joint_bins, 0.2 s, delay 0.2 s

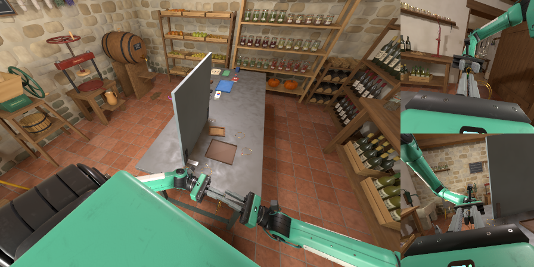R joints 60 34 -115 108 -140 -35 7, 362 67 1045, -8 99 12, 100 8 0, 24. L joints -4 44 -37 110 141 -47 68, 361 85 1019, 8 -99 11, -100 -8 1, 4. Torso joints 825. Base. Camera 123 43 1618, 60 37 -71, 52 -85 0

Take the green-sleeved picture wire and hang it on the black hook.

131 136 122 130 124 121 130 55 128 128 128 128 128 128 128 4 128 128 128 128
